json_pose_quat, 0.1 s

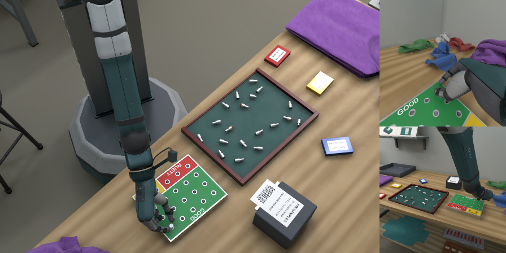R 772 -59 50, 41 41 -81, 71 -71 1, 4, tips 15 33 123, 16 61 124, 6 44 72. Camera 1164 -145 1133, -50 19 -84, 38 93 -1
{"arm": {"position": [0.772, -0.059, 0.050], "rotation": [0.113, -0.879, -0.366, -0.283], "gripper": 0.004, "thumb": [0.015, 0.033, 0.123], "index": [0.016, 0.061, 0.124], "middle": [0.006, 0.044, 0.072]}}

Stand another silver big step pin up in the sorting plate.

{"arm": {"position": [0.745, -0.016, 0.066], "rotation": [0.117, -0.868, -0.405, -0.264], "gripper": 0.000, "thumb": [0.016, 0.034, 0.123], "index": [0.016, 0.060, 0.124], "middle": [0.006, 0.044, 0.071]}}
